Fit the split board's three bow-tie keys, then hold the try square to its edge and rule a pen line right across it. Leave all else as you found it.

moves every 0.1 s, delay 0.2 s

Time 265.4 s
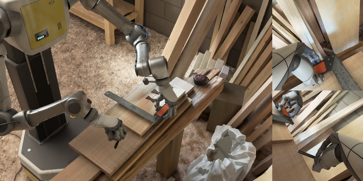C543 R478758444525595479593471479000t518544623i520561623m507549568r489547560e359748465 L527765491475597503424479561036t514476634i526424635m507423635r489454560e500726590

R465506482510515502500 L471499465t503472492e490498467
R466505482509515502500 L471499465499500501500t503472492e488498466
R466506482509516502500 L470499465t503472492e486498466
R466507482510516502500 L471499466t503472492e485497466
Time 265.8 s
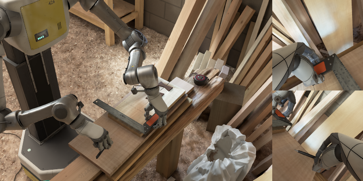C543 R463761437520597489587478455000t518544623i520561623m507549568r489547560e350750469 L515765476475597503424478561036t514476634i526424635m507423635r489454560e496725576

R466508482510515502500 L471499466t503472492e484495465
R466508481510515502500 L471499465t503472492e483494465
R469512483509515502500 L476501466t503472492e482492466
R474518487508514502500 L485504468t503472492e483490468
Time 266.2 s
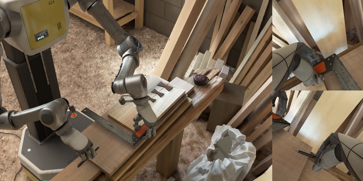C543 R449764429516599500574488434000t518544623i520561623m507549568r489547560e343752472 L502766460474597502424478561036t514476634i526424635m507423635r489454560e489724562

R480523490507512502500 L496508471t502472492e485487470
R485526493506510501500 L505511474t502472492e487486472
R489524495505507501500 L509512481t502472492
R493518497503505501500 L507512490t502472492
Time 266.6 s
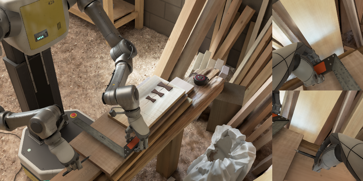C543 R438773423515598509560498420000t518544623i520561623m507549568r489547560e340754477 L497769446474596503424478561036t514476634i526424635m507423635r489454560e482719549

R496512499501503500500 L502510497t502472492
R498509502500501500500 L499507502t502472492
R499506502 L498504504t502472492
R500502501 Lt502472492
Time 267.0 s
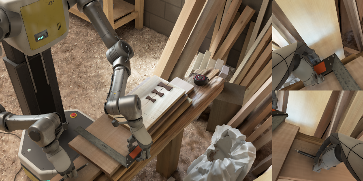C543 R435781422515598513555502417000t518544623i520561623m507549568r489547560e339755479 L499774442474596503424478561036t514476634i526424635m507423635r489454560e480718546

Lt502473492
R500499501 Lt502472492
Lt502473492
Lt502473492
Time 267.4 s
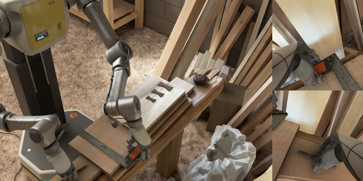C543 R435782422515598512555502417000t518543622i520561623m507549568r489547560e339755480 L499775442474597502424478561036t514475634i526424635m507423635r489454560e480718546

Lt502473493
R500499502 Lt502473493
Lt502473493
Lt502473492
Lt502473492
Lt502473492
Rt501508497i501493497 L499499502t502479495i499511497m499511496
Rt500503499i500498499 Lt500493499i500504499m500504499
Rt500499500i500501500 Lt500501500i500499500m500499500
hold
Rt500498500i500501500 Lt500501500
Ri500501500 Lt500501500i499500500m500500499
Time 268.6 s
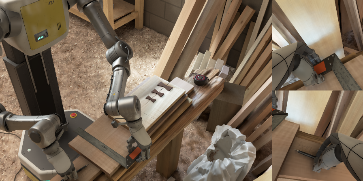C543 R436782422515598512555502417000t518543623i519562623m507549568r489547560e339755480 L499775442474597502424478561039t514477635i526422635m507421636r489454560e480718546

Rt500497500i500503500 Lt500503500i500498500m500498500
Rt499492500i499508500m500499504r500499503 Lt499507500i500493500m500494500r500501503
Rt498489500i498511500m500499506r500499505 Li500492500m500494500r500502506
Ri499507500m500500506r500499507 Lt499503500i500496500m500497500r500502508
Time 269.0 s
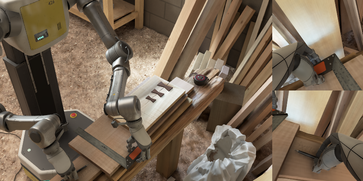C543 R435782422515598512555502417000t518540623i519564623m507549568r489547560e339755480 L499775442474597502424478561042t514479635i525420635m507420636r489454560e480719546

Rt499495500i499502501m500500507r500499506 Li500501500r500502507
Ri500499500m500500506r500499505 Li500502500r500501505
Rm500499505r500498504
Ri500499500
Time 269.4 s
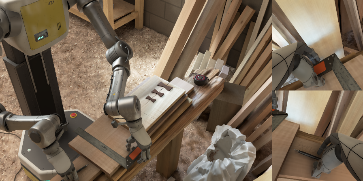C543 R435782422515598512555502417013t516531623i518572624m507548576r489545568e339755480 L499775442474597502424478561051t513483635i525415636m507415636r489457569e480719546

R500497501r500499502 L500497501r500500501
R500491501m500500501 L500492501
R500484502t500499500i500501500 L499485502t500501500i500499500m500499500
R498479504t499495500i499505500 L497479504t499504500i500495500m500495500
